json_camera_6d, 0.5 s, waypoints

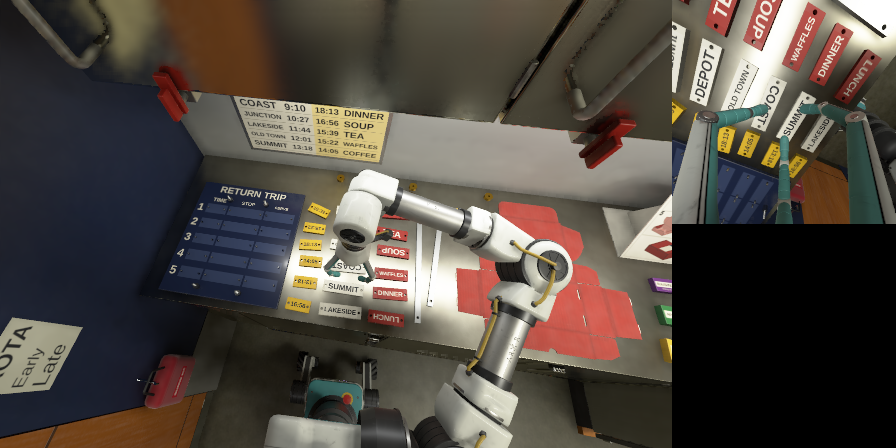R 40 127 763, 0 46 89, -19 87 -45, 56, tips 0 -35 200, 30 17 200, -30 18 200. Base. Camera 819, 0 -45 -89
{"arm": {"position": [0.040, 0.127, 0.763], "rotation": [0.981, 0.171, -0.093, -0.195, 0.869, -0.454], "gripper": 0.056, "thumb": [0.000, -0.035, 0.200], "index": [0.030, 0.017, 0.200], "middle": [-0.030, 0.018, 0.200]}, "base": [0.000, 0.000, 0.000]}

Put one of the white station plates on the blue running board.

{"arm": {"position": [0.032, 0.127, 0.820], "rotation": [0.995, 0.089, -0.048, -0.101, 0.888, -0.448], "gripper": 0.056, "thumb": [0.000, -0.035, 0.200], "index": [0.029, 0.017, 0.199], "middle": [-0.030, 0.018, 0.200]}, "base": [0.000, 0.000, 0.000]}
